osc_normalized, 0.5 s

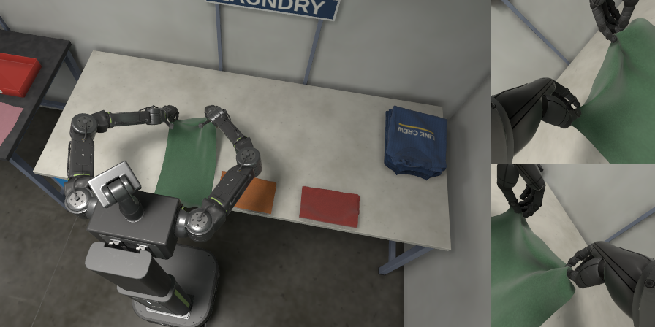R 672 -88 956, 7 5 -100, 87 49 9, 0, tips 13 42 101, 22 52 106, 3 41 102, -11 42 102, -23 43 92. L 647 83 938, 9 -2 -100, -97 24 -9, 0, tips 15 -37 101, 19 -51 106, 3 -49 104, -10 -44 103, -23 -45 92. Base. Camera -289 -410 2467, 45 6 -89, 18 -98 2

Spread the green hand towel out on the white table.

[0.154, -0.007, -0.253, -0.009, 0.007, -0.081, 1.00, 0.000, 0.000, 0.000, 0.000, 0.000, 0.000, 0.000, 0.000, 0.000, 0.000, 0.000, 0.000, 0.000, 0.000, 0.000, 0.122, 0.014, -0.215, 0.000, 0.000, 0.000, 1.00, 0.000, 0.000, 0.000, 0.000, 0.000, 0.000, 0.000, 0.000, 0.000, 0.000, 0.000, 0.000, 0.000, 0.000, 0.000, 0.000, 0.000, 0.000]
